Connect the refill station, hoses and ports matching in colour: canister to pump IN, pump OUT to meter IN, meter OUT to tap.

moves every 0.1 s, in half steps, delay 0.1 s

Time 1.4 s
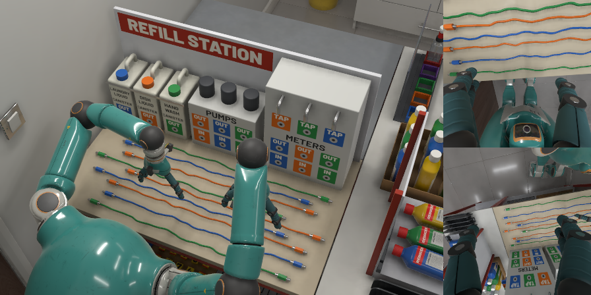C551 R505800441500600500415500552126t500425646i512574647m488574647e496778376 L435860506500600500586500449126t500575645i512426647m488426647e376820547

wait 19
R499494498 L500492500
R498478497502500499500e494480495 L499476498502500499500e506496498
R496458495e491460492 L499458498e506486495
R496446495502500499500e487446493 L499448498502500499500e503472490
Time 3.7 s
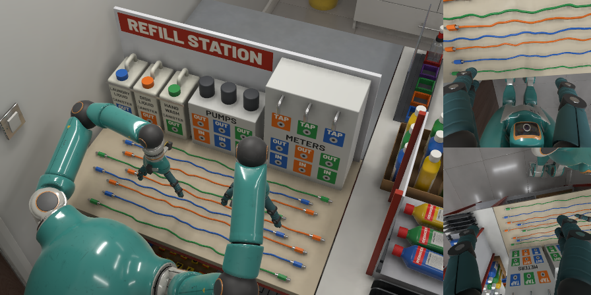C551 R505795440501600501415500552126t500425646i512574647m488574647e495774375 L435854505501600501586500449126t500575645i512426647m488426647e377819546

R498450497e488446494 L500450500e499466488
R500454500e489446496 L500454500e497464487
R502462503e492446496 L500462500e495468486
R505476506e495448494 L501478502498500501500e489474486
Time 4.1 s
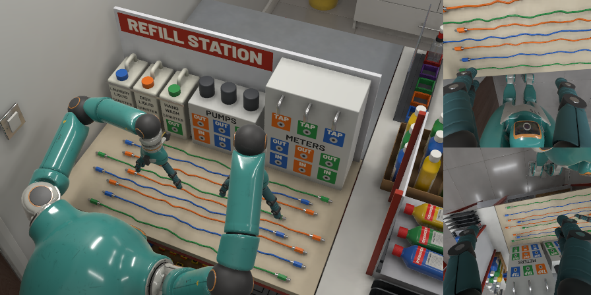C551 R504784440501600501415500552126t500425646i512574647m488574647e492762375 L435844505501600502586500449126t500575645i512426647m488426647e376811544

R506496508498500501500e502468499 L502498503e491492492
L501508502498500501500e499506498
R502506503498500501500
hold
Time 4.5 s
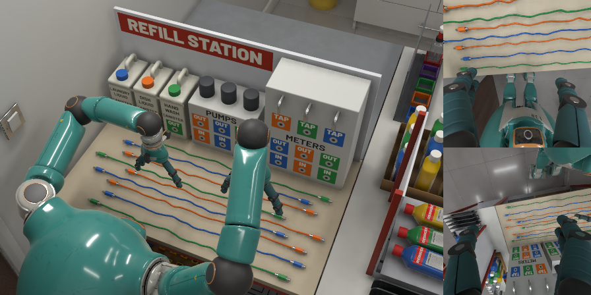C551 R505785441500600499415500552126t500425646i512574647m488574647e493758375 L435845506500600500586500449126t500575645i512426647m488426647e375811543

hold
hold
B501497501
B503492504
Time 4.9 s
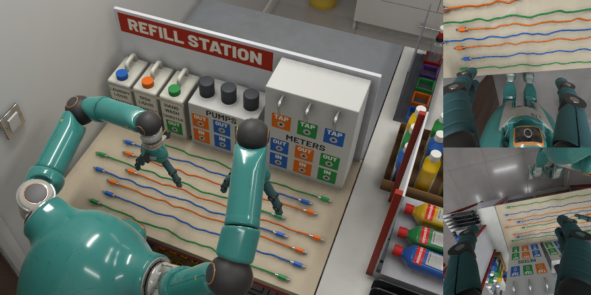C551 R505784441500600500415500552126t500425646i512574647m488574647e493758375 L435844506500600500586500449126t500575645i512426647m488426647e376810543

B506485507
B508479509
B510475511
B511471514
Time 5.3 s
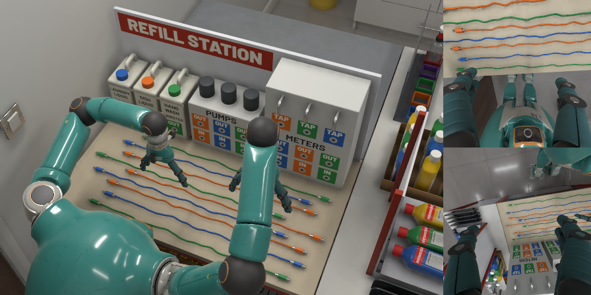C551 R514784442500600500413500550126t500425646i512574647m488574647e503758376 L442844505500600501587500451126t500575645i512426647m488426647e381810541

B512468515
B513466516
B514465516
B514465516
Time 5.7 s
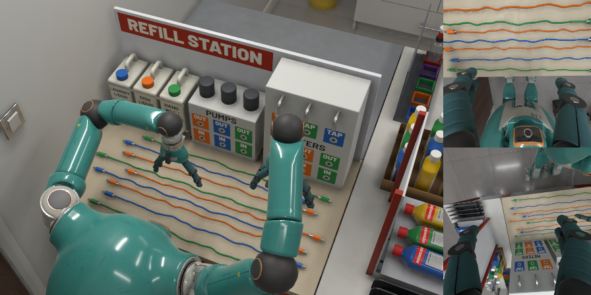C551 R528784445500600500411500546126t500425646i512574647m488574647e520758378 L453844504500600501589500455126t500575645i512426647m488426647e391810537

B513466516
B512468515
B511472513
B509476511
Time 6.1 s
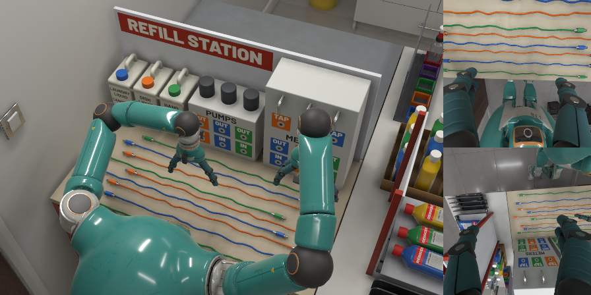C551 R542784448500600500409500542126t500425646i512574647m488574647e537758381 L464844504500600501591500459126t500575645i512426647m488426647e400810534

B507481509
B505486506
B503492504
hold
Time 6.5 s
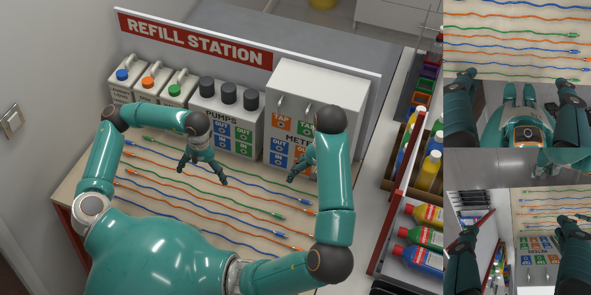C551 R548784450500600500408500540126t500425646i512574647m488574647e544758383 L469844505500600501592500461126t500575645i512426647m488426647e405810533

hold
hold
hold
hold
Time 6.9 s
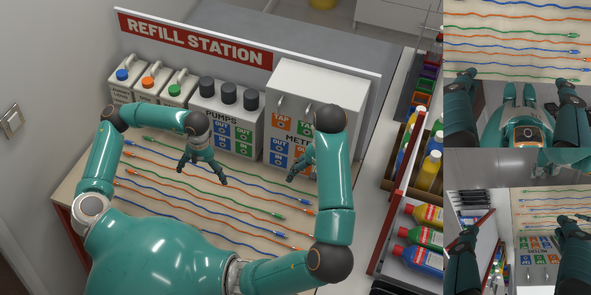C551 R547784450500600500408500540126t500425646i512574647m488574647e544758383 L469844505500600501592500461126t500575645i512426647m488426647e405810533

hold
hold
R499516498500502503500t500502500i500498500m500498500e519512498 L492508506490496500500t500497500i500503500m500503500e478500501
R500534497499506506500t500511500i500489500m500489500e536526495 L485516514476490498500t500489500i500511500m500511500e454498502
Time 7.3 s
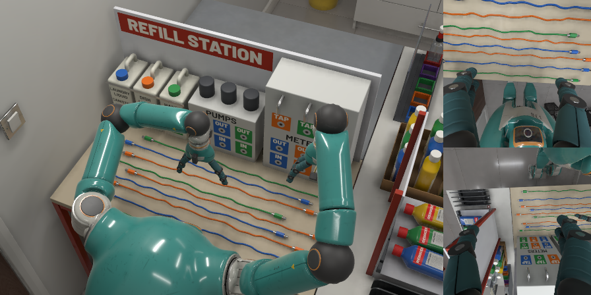C551 R547785450500600500408500540126t500425646i512573647m488573647e546759383 L468844505500600498593499462126t500574646i512427647m488427647e403810533

R499558498499512511500t500512500i500488500m500488500e546536490 L477524520461484495500t500488500i500512500m500512500e427504503
R494576502499516518500t500510499i500489499m500489499 L470530520448478492500t500489500i500511500m500511500e416530502
R487590510503520528500t500508499i500490499m500490499 L472532516436472486500t500492500i500511500m500511500
R483594521508522534500t500506500i500489500m500489500e557560482 L479530511430466481500t500494500i500511500m500511500
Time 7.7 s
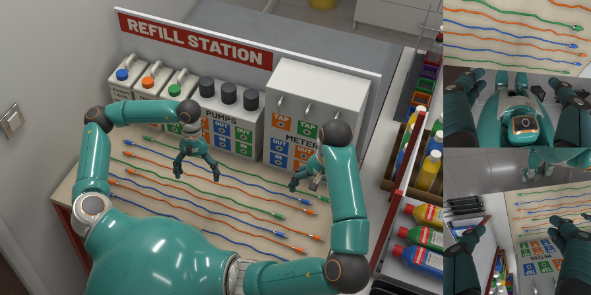C551 R546801451486599501415488550102t500439645i512558647m488558647e557768380 L463850508509592462597482481102t500561646i512441647m488441647e386817533

R476588534512522539500t500506500i500488500m500488500e553562487 L492520503430464481500t500495500i500511500m500511500
R468574544516522541500t500506500i500489500m500489500e548560491 L505506496433462478500t500495500i500504500m500504500
R465556557521522544500t500507500i500495500m500495500e538550494 L520494493436460479500t500493500i500504500m500504500
R463540566525522546500t500508500i500496500m500496500 L529484495437460480500i500499500m500499500
